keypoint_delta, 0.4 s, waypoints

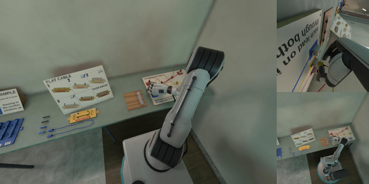R 130 730 640, -27 45 85, -95 3 -31, 13, tips 24 42 155, 25 90 157, 9 63 94, -14 61 83, -31 57 75. Base. Camera 1580, 0 79 62, 100 0 0

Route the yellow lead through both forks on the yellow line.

R511470464509511494517509501t501500500i500501500m499499510r500497511l501499508 B500500500
